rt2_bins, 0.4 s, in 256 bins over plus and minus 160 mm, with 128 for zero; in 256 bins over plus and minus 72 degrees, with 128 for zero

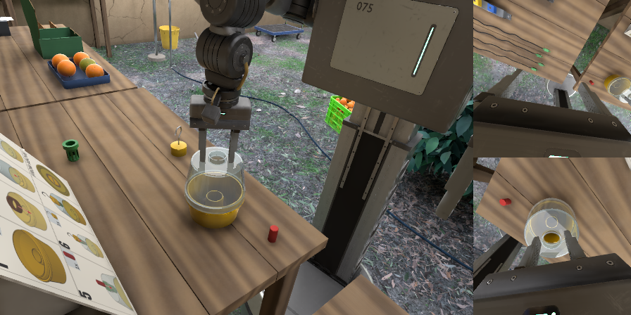R 466 -145 975, 0 0 -100, 73 -69 0, 47. L 560 295 1160, 0 0 -100, 0 -100 0, 110. Base. Camera 864 226 1340, -65 -52 -56, -67 74 9

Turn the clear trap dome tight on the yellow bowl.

0 129 126 138 128 128 128 146 128 128 128 128 128 128 0 128 128 128
